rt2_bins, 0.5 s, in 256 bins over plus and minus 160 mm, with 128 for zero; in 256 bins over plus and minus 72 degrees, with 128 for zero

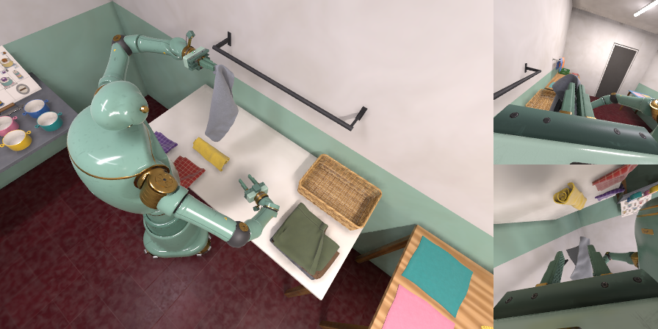R 422 -226 193, 0 98 -18, -100 1 8, 45. L 452 103 629, 30 -95 8, -95 -30 2, 6. Base. Camera 63 -667 1288, 32 40 -86, 83 -55 6

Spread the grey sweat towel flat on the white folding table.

0 128 128 128 128 128 128 150 112 116 130 142 127 115 238 128 128 128
